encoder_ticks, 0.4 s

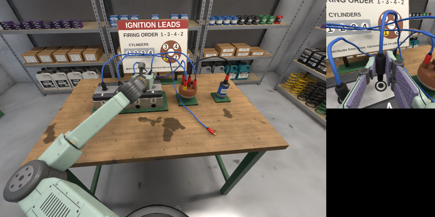R joints -63 78 78 114 144 40 -47, 900 -14 194, 92 -32 -21, -33 -94 0, 19. Torso joints 603. Base. Head -6 42. Camera 239 -9 540, 74 -8 -66, -11 -99 0
1327,2935,2938,3341,3688,2500,1518,19,603,0,0,2048,1979,2521

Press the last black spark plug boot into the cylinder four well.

1323,2914,2948,3341,3700,2488,1525,0,603,0,0,2048,1979,2521
